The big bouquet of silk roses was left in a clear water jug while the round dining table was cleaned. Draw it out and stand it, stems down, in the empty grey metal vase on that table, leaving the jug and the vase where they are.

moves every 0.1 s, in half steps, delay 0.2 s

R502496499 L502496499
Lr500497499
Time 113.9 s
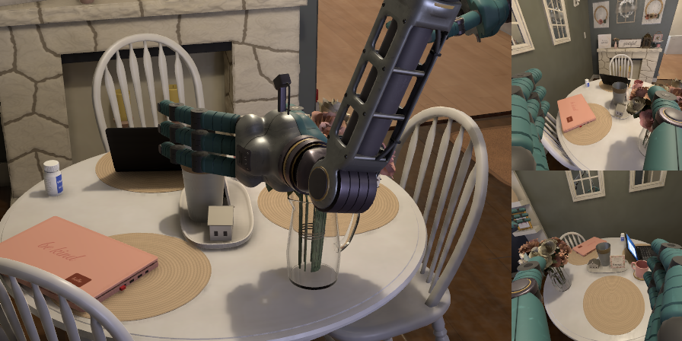C525 R588638753404518477479515597201t500381732i537616735m500616735r463616735e704519742 L484633596453506588588506547202t500620732i537383734m500383734r463383734e571526517

Lr500483493
Lr500472487
Lr500463478
hold
Lr500480484
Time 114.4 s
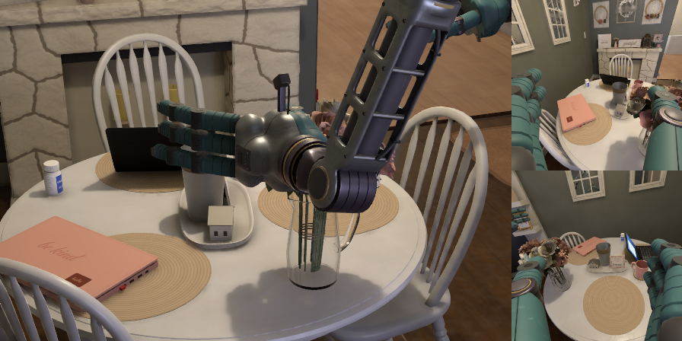C525 R588638753404518477479515597201t500381732i537616735m500616735r463616735e704519742 L484633596453506588588505547202t500620732i537383734m500383734r463362726e571526517

Lr500489491
hold
hold
L508498498
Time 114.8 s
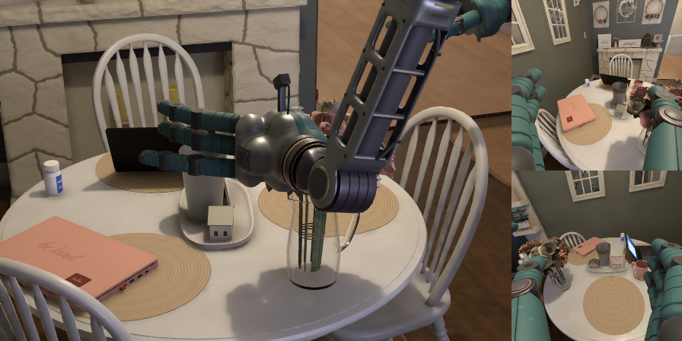C525 R588638753404518477480515597201t500381732i537616735m500616735r463616735e704519742 L484633596453506588588505547202t500620732i537383734m500383734r463337707e571526517

L514502498
R504498499 L528508496
L540514494
L558520491502500501500
L572526489
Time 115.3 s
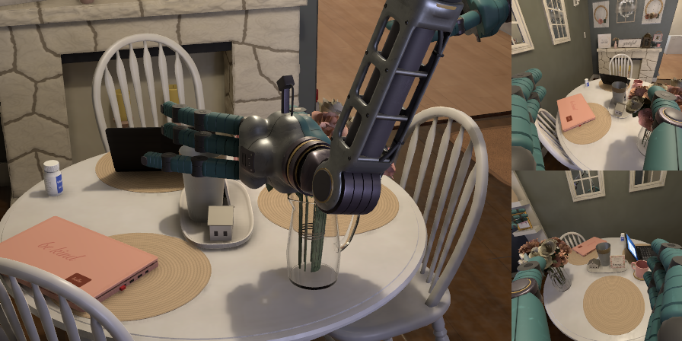C525 R588638753404518477479515597201t500381732i537616735m500616735r463616735e704519742 L486634596453506588588506547202t500619732i537383734m500383734r463336706e571526517

L586534486
L594540486504502499500
L600544491506502500500
L599552495506502500500
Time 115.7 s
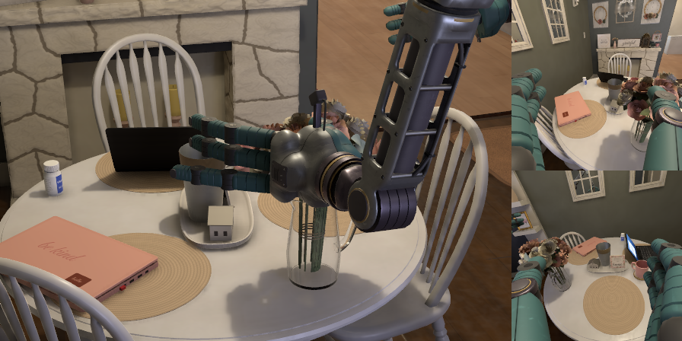C525 R589638753404518477479515597201t500381732i537616735m500616735r463616735e704519742 L499640593451506587587506548202t500619732i537383734m500383734r463336706e572528513

L592558501507502502500
L586566509509500501500
L579574518513500500500
L575580525515500502500
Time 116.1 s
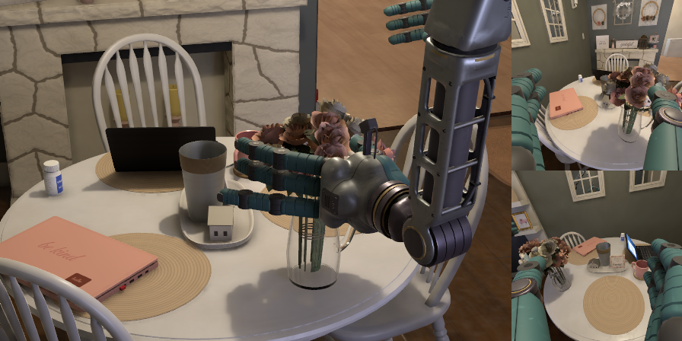C525 R589638753404518477479515597201t500381732i537616735m500616735r463616735e704519742 L518650592450502587587505550202t500619732i537383734m500383734r463336706e569537507

L569584529515500502500
L566588532513500502500
L565590535513498502500
L565590535513498502500
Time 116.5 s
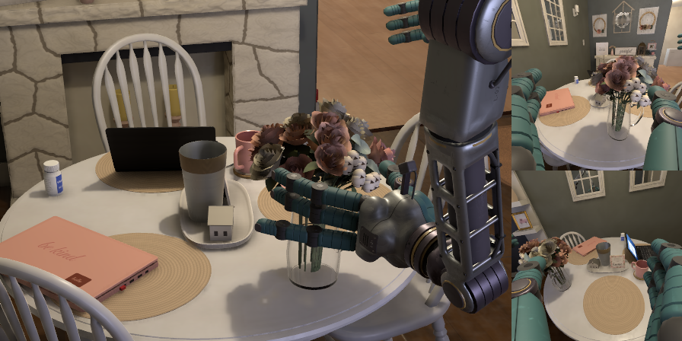C525 R588638753404518477479515597201t500381732i537616735m500616735r463616735e704519742 L532666596448493585585503552202t500619732i537383734m500383734r463336706e561564499

L563588535513498500500
L560586534513498500500
L553580538513498500500
L542574542510498499500
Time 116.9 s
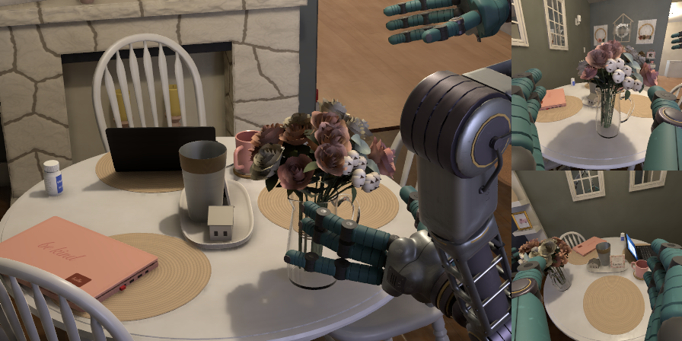C525 R588638753404518477480515597201t500381732i537616735m500616735r463616735e704519742 L544684603447483583584500554202t500619732i537383734m500383734r463336706e558599495

L525560549506498500500e502598529
L508548554504498499500e497576537
L492534557
L481524554499500498500
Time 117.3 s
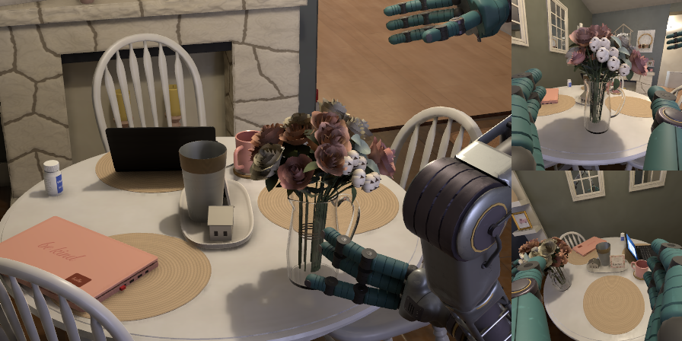C525 R589638753404518477480515597201t500381732i537616735m500616735r463616735e704519742 L553699611445475580583496556202t500619732i537383734m500383734r463336706e560627497

L476514545
L476506539
L482500529
L487498519
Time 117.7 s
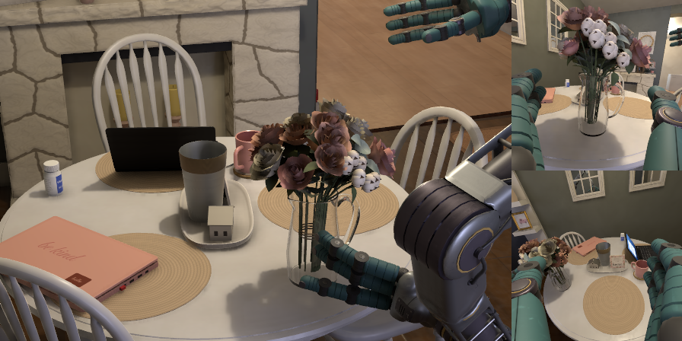C525 R588638753404518477480515597201t500381732i537616735m500616735r463616735e704519742 L549705622445472579583495556202t500619732i537383734m500383734r463336706e559637505

L494498508
hold
hold
hold
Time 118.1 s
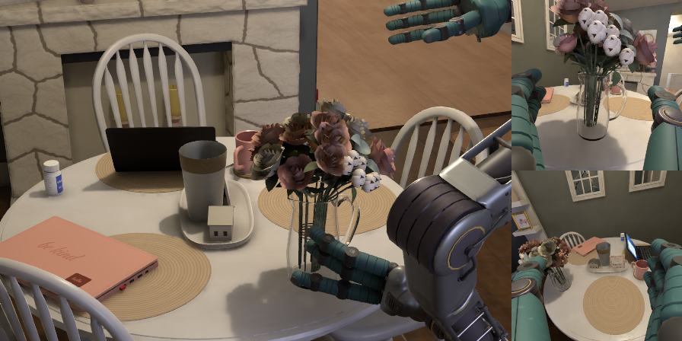C525 R589638753404518477480515597201t500381732i537616735m500616735r463616735e704519742 L546706626445474579583495556202t500619732i537383734m500383734r463336706e557637507

hold
hold
L501494498
hold
hold
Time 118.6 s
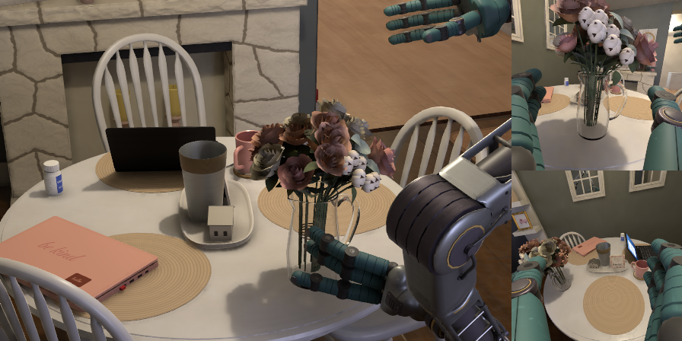C525 R589638753404518477480515597201t500381732i537616735m500616735r463616735e704519742 L546706626445474579583495556202t500619732i537383734m500383734r463336706e557637507

hold
L495494506
L490492516
L478486532
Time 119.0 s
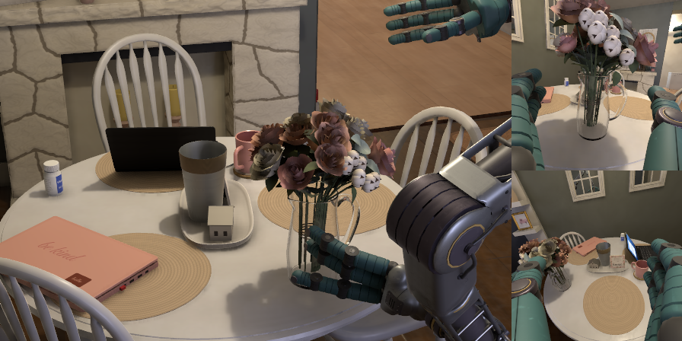C525 R589638753404518477479515597201t500381732i537616735m500616735r463616735e704519742 L546705626445474579583495556202t500619732i537383734m500383734r463336706e557636507

L467482543
L457476557
L450476563t500497500i500503500m500503500e471484542
L451474565t500495500i500505500m500505500e472486544
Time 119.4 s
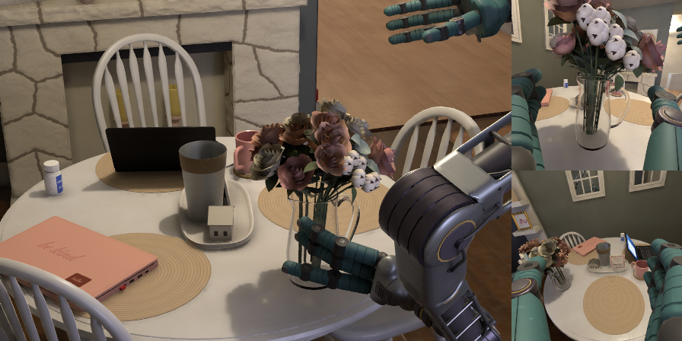C525 R589638753404518477480515597201t500381732i537616735m500616735r463616735e704519742 L541703633445474579583495556202t500619732i537383734m500383734r463336706e555635510

L454476560i500505500m500505500e475488543
L461478551t500496500i500505500m500505500
L466478546t500497500i500505500m500505500
L474484537499498498500t500497500i500504500m500504500
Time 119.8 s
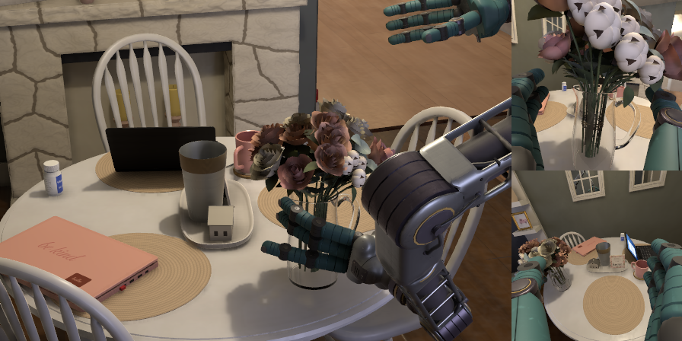C525 R588638753404518477480515597201t500381732i537616735m500616735r463616735e704519742 L531699646445473579583495556198t500614732i537389735m500389735r463336706e550633518

L480484531t500497500i500504500m500504500
L487490519t500497500i500504500m500504500
L491490511t500497500i500504500m500504500
Lt500497500i500504500m500504500
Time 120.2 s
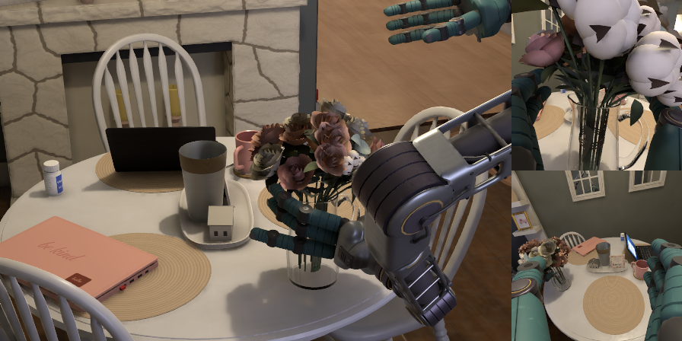C525 R589638753404518477480515597201t500381732i537616735m500616735r463616735e704519742 L526696654445473579583495556188t500611732i537395735m500395735r463336706e547631523

Lt500497500i500499500m500504500
L501496498t500497500m500504500
Lt500496500m500504500
Lm500504500
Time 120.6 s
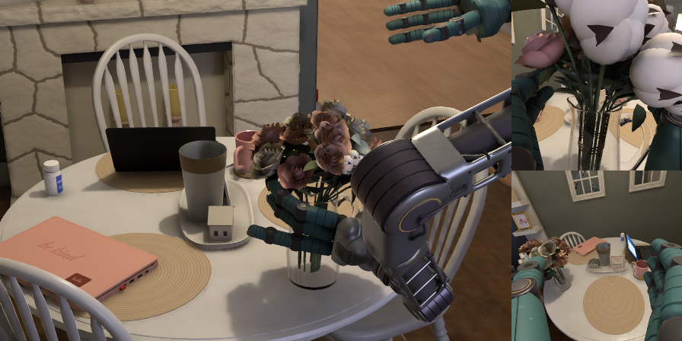C525 R589638753404518477479515597201t500381732i537616735m500616735r463616735e704519742 L525696655444474579582495557179t500607733i537397735m500400735r463336706e546631524

L502496499t500497499m500504499
Lt500497499m500504499
Lm500504500
L501496498t500497500m500505500
Lt500497500m500506500
Lt500497500m500505500
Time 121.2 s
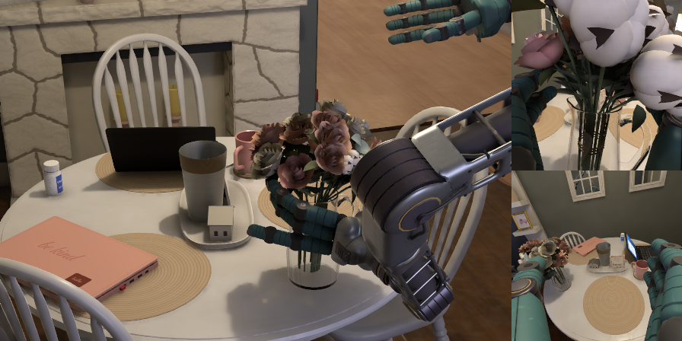C525 R589638753404518477479515597201t500381732i537616735m500616735r463616735e704519742 L525695655444474579582495556166t500601732i537396735m500407734r463336706e546630524

Lt500497500m500506500
Lt500497500m500506500
Lm500506500
Lt500497500m500506500
L502496499m500506500
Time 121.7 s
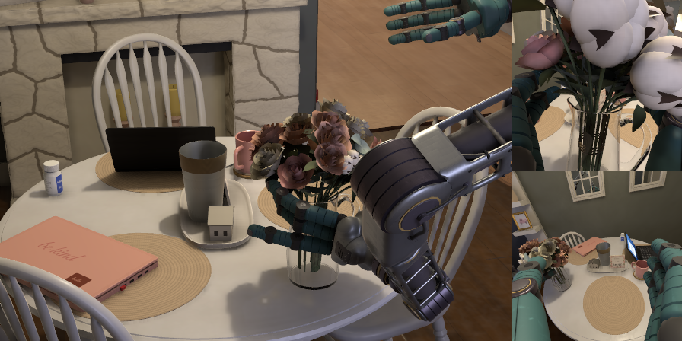C525 R589638753404518477479515597201t500381732i537616735m500616735r463616735e704519742 L525695655444474579582495556154t500597732i537396735m500415734r463336706e546630524

L502492499t500497500m500506500
L502488499t500497500m500506501
L501484498502502499500t500497500m500506501
L503480497503502497500t500497500m500505500
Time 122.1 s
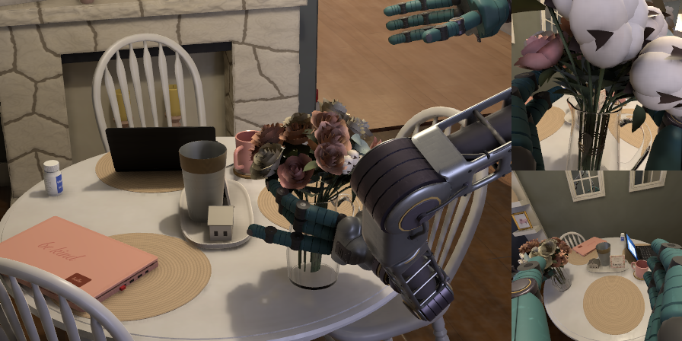C525 R589638753404518477479515597201t500381732i537616735m500616735r463616735e704519742 L525695655444474579582495556144t500594732i537396735m500422734r463336706e546630524

L502472499505502496500t500497500m500504500
L502464499t500502500m500504500
L499452498504502499500m500505500
L501442498504502501500
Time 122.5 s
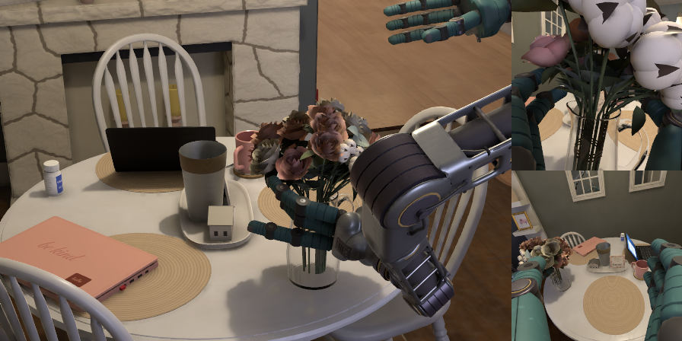C525 R589638753404518477479515597201t500381732i537616735m500616735r463616735e704519742 L525692655445474579583492556136t500591732i537396735m500428735r463336706e546628523

L502432499m500505500
L502424499t500493501i500503501m500503500r500503503
L502418499502500501500r500507506
L502412499i500504501r500509507
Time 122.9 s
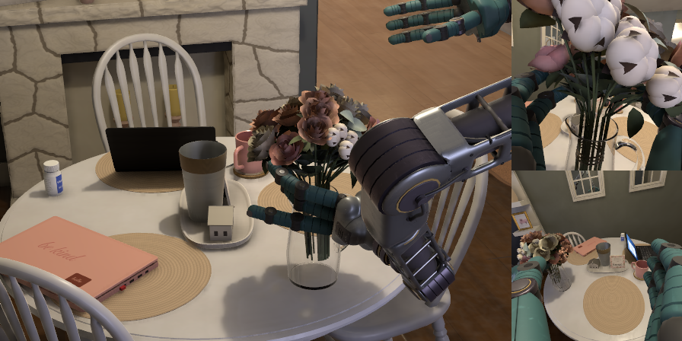C525 R589638753404518477479515597201t500381732i537616735m500616735r463616735e704519742 L525681655445472579583490555134t500594732i537396735m500431735r463336706e545620521

L501410498t500494500r500508506
L501406498t500494500i500505501m500503500r500506505
L501402498503500503500t500493500i500506501m500504500r500506505
L502404499t500493501i500507501m500505500r500506505
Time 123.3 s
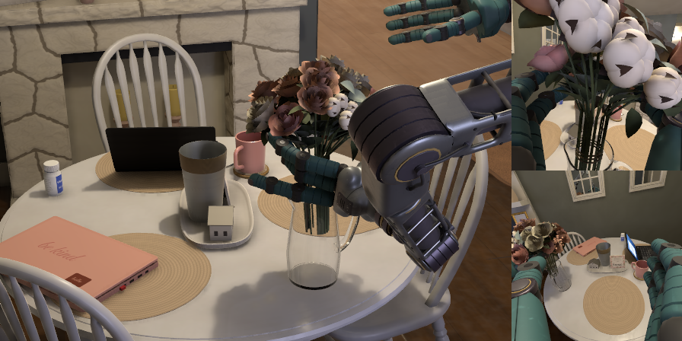C525 R589638753404518477479515597201t500381732i537616735m500616735r463616735e704519742 L525665655445473579583490555130t500590732i537396735m500432735r463344713e544606518

L502414499t500493500i500507501m500506499r500506504
L502432499t500493500i500507501m500506499r500505503
L502452499t500492500i500507501m500506499r500505503
L501470498t500492500i500508501m500507500r500504502
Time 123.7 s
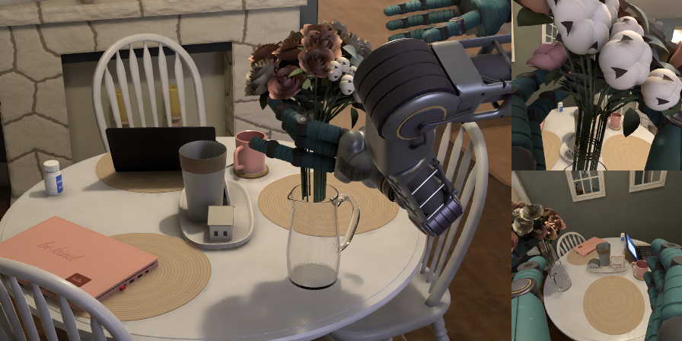C525 R589638753404518477479515597201t500381732i537616735m500616735r463616735e704520742 L525647655445472579583490555124t500587732i537399735m500434735r463351719e545590516

Lt500491501i500509501m500508500r500504502
Lt500490500i500510501r500504502
Lt500489500i500510501m500509499r500503502
Lt500488500i500511501m500510499r500503503
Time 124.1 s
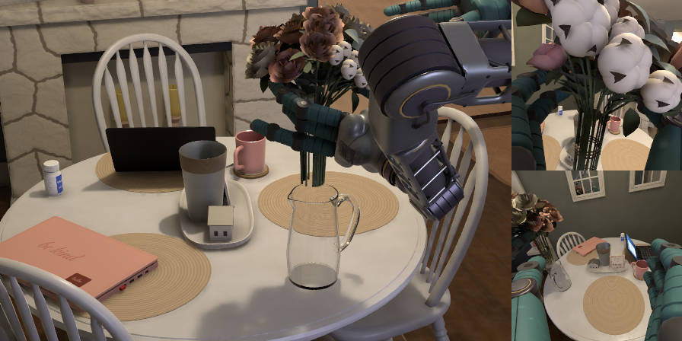C525 R589638753404518477479515597201t500381732i537616735m500616735r463616735e704519742 L525640655445472578583491555120t500584732i537401735m500436734r463357722e546584516

Lt500487500i500512501m500511499r500504503
L497496505502502499500t500487501i500513502m500512499r500505503
L491498511t500486501i500513502m500513499r500505502
L478498525500506500500t500486501i500514502m500514499r500504502
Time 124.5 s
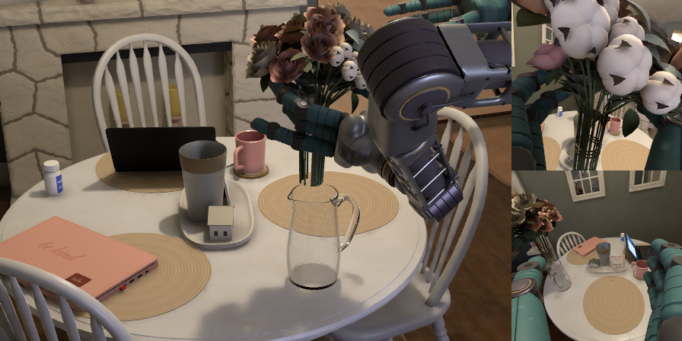C525 R589638753404518477479515597201t500381732i537616735m500616735r463616735e704519742 L525641655445471578583491555117t500582732i537402735m500437734r463361725e545585516

L469500537498508501500t500485501i500515502m500515499r500504502
L455498551498510501500t500484500r500504502e488488529
L446502562498512499500t500483500i500515502m500516498r500504502
L438502571498512499500t500483500i500515502m500517498r500504502
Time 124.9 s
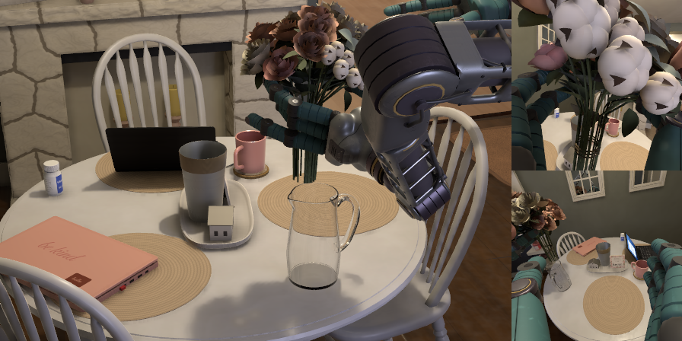C525 R589638753404518477480515597201t500381732i537616735m500616735r463616735e704519742 L521641660448470580585490551115t500581732i537404735m500438735r463366727e544584519

L433502577496514499500t500482500i500516502m500518498r500504502
L432502579495514497500r500505502
L430502580495514497500
L430502580495512497500t500482500i500515501m500518498r500503502
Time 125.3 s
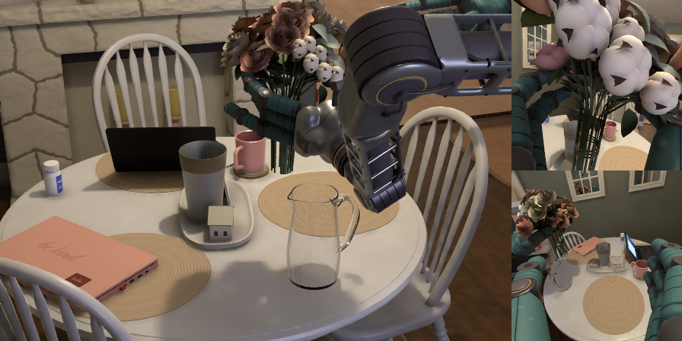C525 R588638753404518477480515597201t500381732i537616735m500616735r463616735e704519742 L509642674456470585590491543112t500579732i537406735m500439735r463371730e541583528

L430502580495512497500
L430500580495512497500m500519497
L430500580495512497500
L432500577495510497500
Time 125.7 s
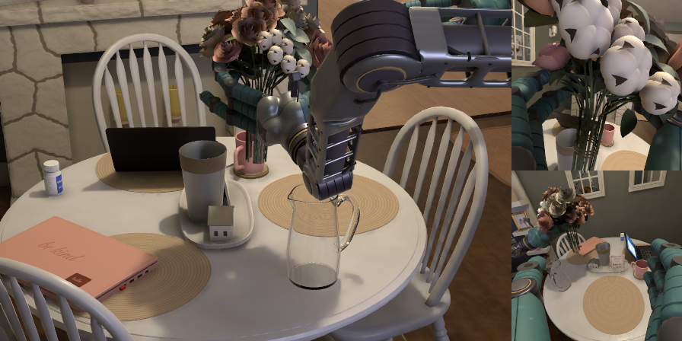C525 R589638753404518477480515597201t500381732i537616735m500616735r463616735e704519742 L496643691467471590594490532109t500577732i537409735m500440735r463374732e537584541

L436502572495508497500
R501496498 L447500558496506499500
L458500546496504499500
L470498532
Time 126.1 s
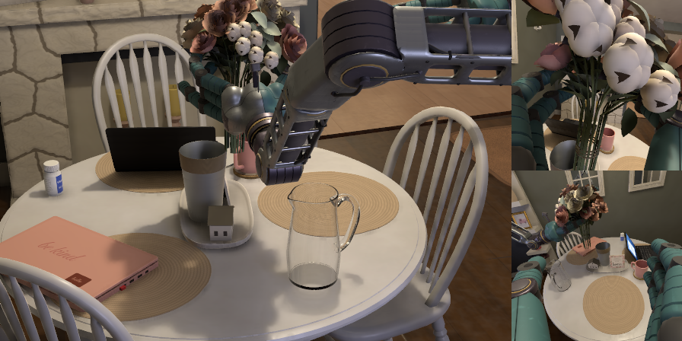C525 R589638753404518477480515597201t500381732i537616735m500616735r463616735e704519742 L482644707477473593597490521106t500576732i537412735m500442734r463375732e534587555

L481496520498498499500
L490496507498498499500
hold
hold
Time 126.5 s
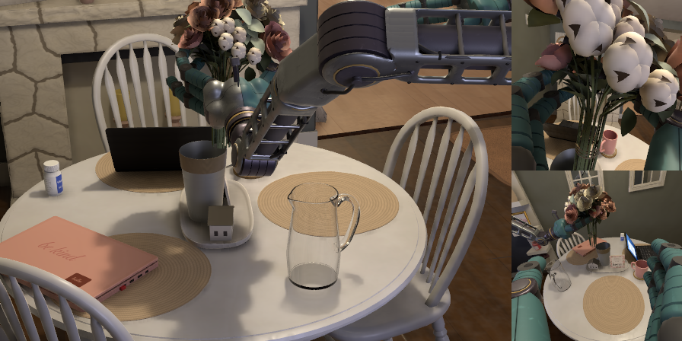C525 R589638753404518477480515597201t500381732i537616735m500616735r463616735e704519742 L476644716480474595598490518104t500575732i537414735m500443734r463375732e534590563

hold
hold
hold
Lt500485499r500501500
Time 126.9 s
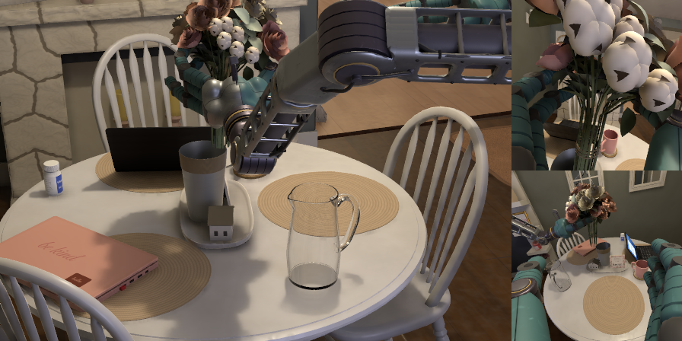C525 R589638753404518477480515597201t500381732i537616735m500616735r463616735e704519742 L475644716480475595598490518102t500574732i537415736m500443734r463375732e534589563

L501494496
Li500507500m500517497
hold
Lt500485499i500508500m500518497
hold
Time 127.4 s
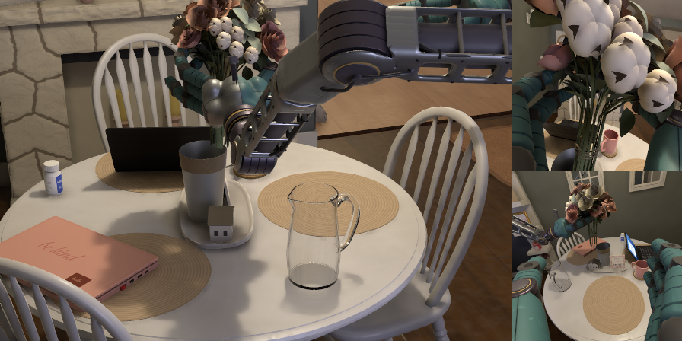C525 R589638753404518477479515597201t500381732i537616735m500616735r463616735e704519742 L475644716479475595598490519100t500572732i537415736m500444734r463376732e534589563

L498496501t500487500i500506501m500516498
L494498506502500499500t500488499i500505500m500515498
L486500515504500499500i500504500m500514498
L474504525506500498500t500489499i500503500
L464510534506500498500
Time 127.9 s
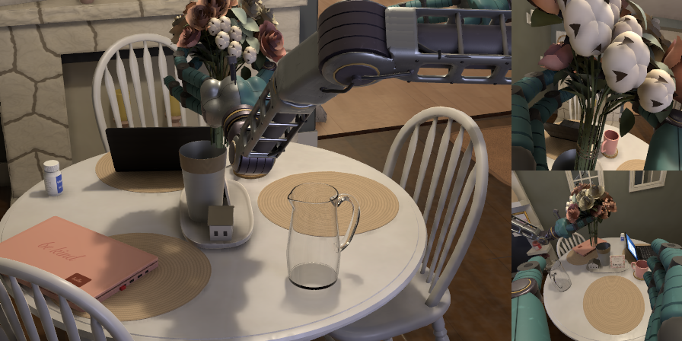C525 R589638753404518477480515597201t500381732i537616735m500616735r463616735e704519742 L474644717480475595598490518098t500571732i537417735m500445734r463376732e534589564

L458518540506498498500
L462530539506498498500
L471544530506496498500i500504500m500514498
L482560516t500487499i500507500m500517498
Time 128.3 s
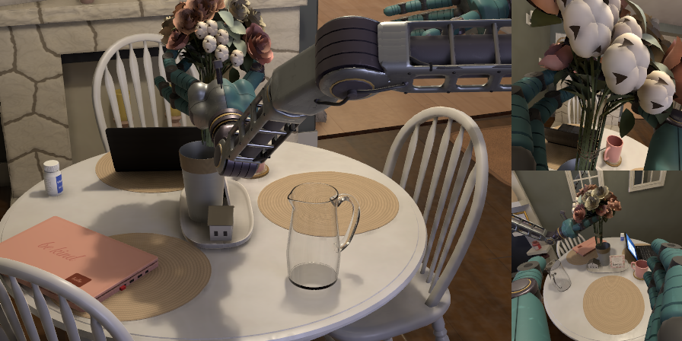C525 R588638753404518477480515597201t500381732i537616735m500616735r463616735e704519742 L467647724481471594598488516097t500570732i537417735m500445734r463376732e533598572

L491574505
L497582497
L501586496
L501582498t500493500i500504500m500509499
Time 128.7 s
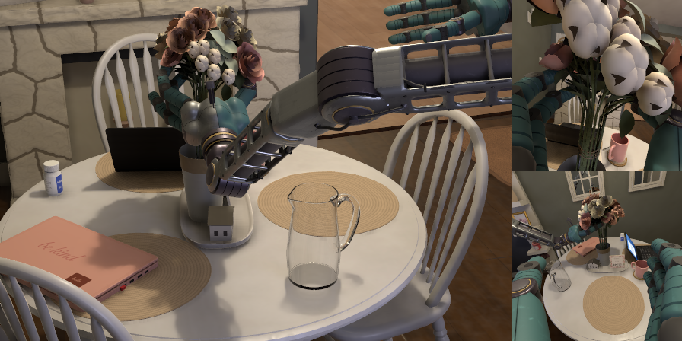C525 R589638753404518477480515597201t500381732i537616735m500616735r463616735e704519742 L463660728481469593598488516095t500569731i537419735m500447735r463376732e535612581

L501574498499498498500t500500501i500500501m500501500
L499566498497498497500t500502500i500499500m500499500
L499560496495498497500t500503500i500498500m500498500
L499554496493496498500t500504500i500498500m500498500
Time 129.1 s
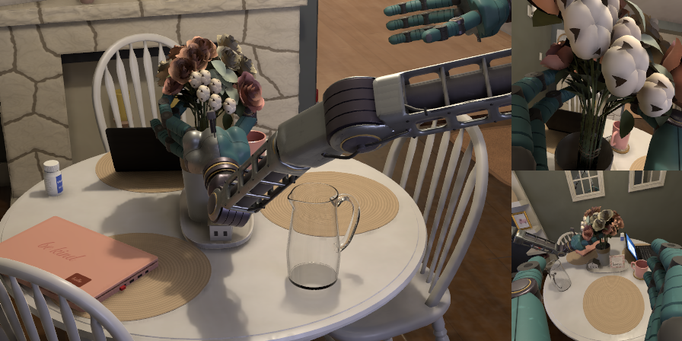C525 R589638753404518477480515597201t500381732i537616735m500616735r463616735e704519742 L463677728481469593598488516095t500569731i537418735m500446735r463376732e539628587

L499552496493496498500t500504500i500497500m500498500
L497548497493498498500t500510501i500492500m500488500r500485492
L497544497493498498500t500517500i500485499m500474499r500474486
L497540497494498500500t500520500i500481499m500467499r500473485
